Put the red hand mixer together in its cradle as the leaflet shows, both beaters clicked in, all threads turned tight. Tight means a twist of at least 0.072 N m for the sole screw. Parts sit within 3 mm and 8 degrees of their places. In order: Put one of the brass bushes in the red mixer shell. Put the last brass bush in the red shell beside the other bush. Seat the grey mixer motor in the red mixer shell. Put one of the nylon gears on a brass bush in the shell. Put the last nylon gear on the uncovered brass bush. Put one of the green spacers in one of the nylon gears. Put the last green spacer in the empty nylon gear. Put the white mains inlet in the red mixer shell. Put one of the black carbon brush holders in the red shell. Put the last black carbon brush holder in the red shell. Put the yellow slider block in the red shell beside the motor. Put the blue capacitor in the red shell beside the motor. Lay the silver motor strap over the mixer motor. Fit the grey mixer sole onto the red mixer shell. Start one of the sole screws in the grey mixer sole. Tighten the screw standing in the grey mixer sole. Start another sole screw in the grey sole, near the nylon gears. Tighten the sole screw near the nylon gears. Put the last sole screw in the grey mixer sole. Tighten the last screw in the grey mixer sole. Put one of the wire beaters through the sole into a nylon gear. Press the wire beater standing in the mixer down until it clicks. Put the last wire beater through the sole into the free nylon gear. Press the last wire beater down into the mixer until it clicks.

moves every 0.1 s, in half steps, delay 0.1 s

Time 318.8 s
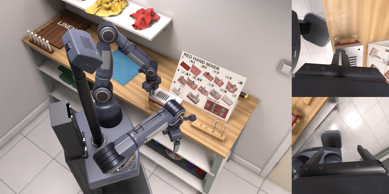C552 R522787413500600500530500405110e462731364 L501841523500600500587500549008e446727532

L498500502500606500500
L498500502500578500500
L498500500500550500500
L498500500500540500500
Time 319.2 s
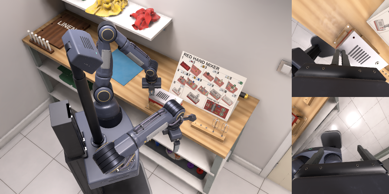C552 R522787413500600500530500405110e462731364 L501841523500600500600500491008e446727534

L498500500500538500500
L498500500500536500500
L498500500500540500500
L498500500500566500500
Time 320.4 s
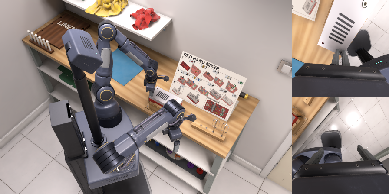C552 R522787413500600500530500405110e462731364 L501841523500600500460500408008e445729538

L498498500500608498500e496508518
L498498500500578498500
L498498500500550500500
L498498500500540500500
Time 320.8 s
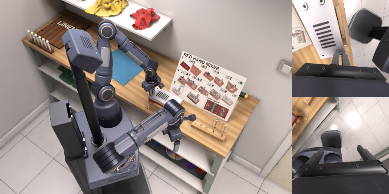C552 R522787414500600500530500405110e462731364 L501841523500600500414500448008e444731541

L498498500500538500500
L498498500500534500500
L498498500500540500500
L498498500500566500500
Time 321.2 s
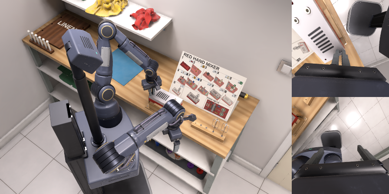C552 R522787413500600500530500405110e462731364 L501841523500600500403500475008e444731542

L498498500500596500500
L498498500500610500500
L498498500500610500500
L498498500500608500500
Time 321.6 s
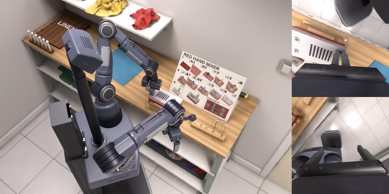C552 R522787414500600500530500405110e462731364 L501841523500600500413500550008e444733545

L498498500500606500500
L498498500500578500500
L498498500500552500500
L496498499500540500500
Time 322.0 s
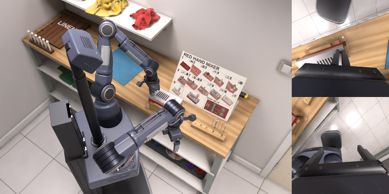C552 R522787413500600500530500405110e462731364 L501841523500600500458500591008e444734547

L496498499500536500500
L496498499500536500500
L496498499500534500500
L496498499500520500500
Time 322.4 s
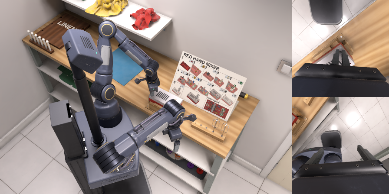C552 R522787414500600500530500405110e462731364 L501841523500600500484500599008e444735548

hold
hold
L498498500500500500510
L498498500500500500506
hold
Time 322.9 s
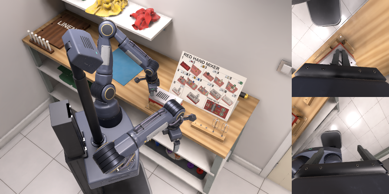C552 R522787413500600500530500405110e462731363 L501841523500600500487500599009e444735548

hold
hold
hold
L498500500500492500500
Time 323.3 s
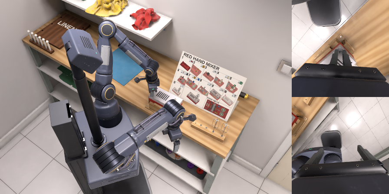C552 R522787414500600500530500405110e462731364 L501841523500600500487500599014e444735548

L498500500500452500500
L498498500500412500500
L498498500500394500500
L498498500500388500500e498494487
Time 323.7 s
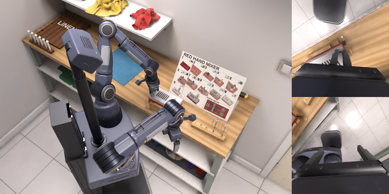C552 R522787414500600500530500405110e462731364 L501841523500600500446500584014e444733546

L498498498500388500500
L498498500500390500500
L498500500500390500500
L496500499500390500500
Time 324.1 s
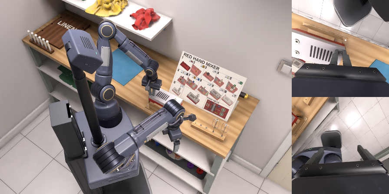C552 R522787414500600500530500405110e462731364 L501841523500600499401500515014e444732543

L498498500500390500500
L498498500500390500500
L498500500500390500500
L498500500500392500500
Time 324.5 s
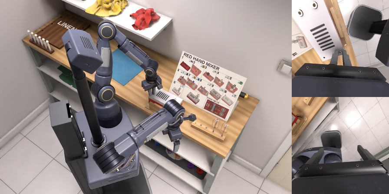C552 R522787413500600500530500405110e462731364 L501841523500600500422500437014e444730540

L498498500500388500500
L498498500500390500500
L498498500500390500500
L498500500500390500500
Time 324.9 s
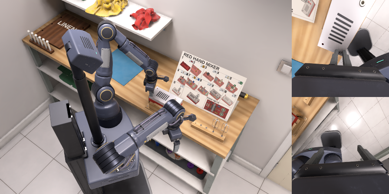C552 R522787413500600500530500405110e462731364 L501841523501600500495500400014e445729537

L498500500500388500500
L498500500500390500500
L498498500500392500500
L498498500498390500500
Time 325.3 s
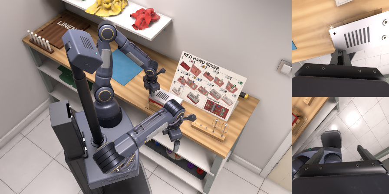C552 R522787413500600500530500405110e462731364 L501841523500600500571500430014e445728534

L498498500498390500500e501498496
L498498500500390500500
L498500500500390500500
L498500498500390500500
